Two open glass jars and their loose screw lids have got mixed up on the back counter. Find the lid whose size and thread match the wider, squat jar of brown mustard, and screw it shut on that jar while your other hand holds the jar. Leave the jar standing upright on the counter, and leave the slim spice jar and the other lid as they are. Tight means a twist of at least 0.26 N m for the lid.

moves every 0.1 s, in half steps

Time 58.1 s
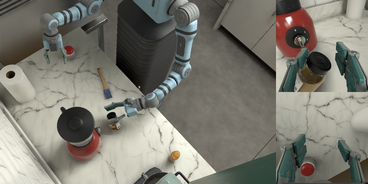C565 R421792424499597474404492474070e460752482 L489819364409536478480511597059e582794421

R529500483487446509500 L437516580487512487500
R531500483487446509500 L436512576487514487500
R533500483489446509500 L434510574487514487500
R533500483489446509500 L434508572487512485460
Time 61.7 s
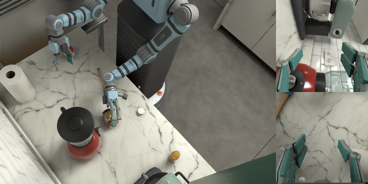C565 R430792419508593464434478428070e464759482 L499803348521500402515401503082e535788437

L507504509520462550500
L507506513520462548500
L507506515520462548500
L506506518520462550500
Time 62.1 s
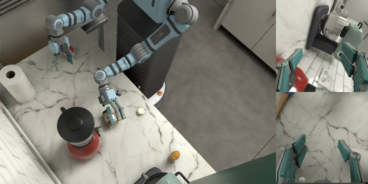C565 R430792419508593464434478428070e464759482 L500804351542525413549413499082e527779432

L504504518520460550500
L502506518520460550500
L498508520520462550500
L494514521520462550500
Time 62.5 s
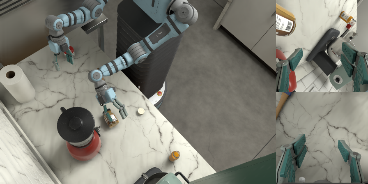C565 R430792419508593464434478428070e464759482 L500806355549553431577437506082e523771427

L492520521518462551500
L489524517518460551500
L487526515518462551500
L485528513516460549500
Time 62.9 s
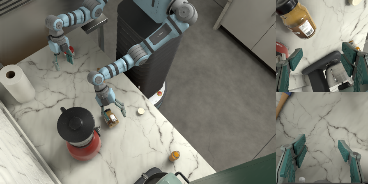C565 R430792419508593464434478428070e464759482 L498811358541578453591467524082e523768421

L485528509514460549500
L484526505514464545500
L486522503511468537500
L490518503509472531500
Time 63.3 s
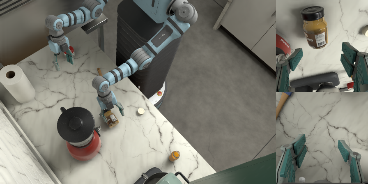C565 R430792419508593464434478428070e464759482 L495817360524592469588492547082e527768416

L494512501506480524500
L496508500505490514500
hold
hold
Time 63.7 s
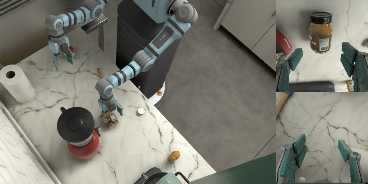C565 R430792419508593464434478428070e464759482 L494819360517595474584500555082e529769414

hold
L500522500500502500500
L498546498500504500500
L498558498500506500500
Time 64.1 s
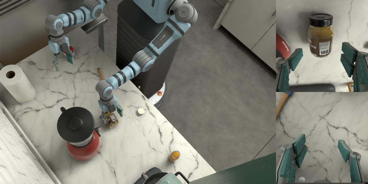C565 R430792419508593464434478428070e464759482 L494824360517595474584499554082e529769414

L498556498
L498548498
L498536500498502502500
L498520500
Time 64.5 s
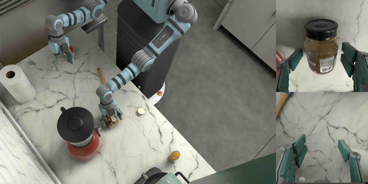C565 R430792419508593464434478428070e464759482 L494834359516595474585500552082e528767414

hold
L500500500
hold
hold
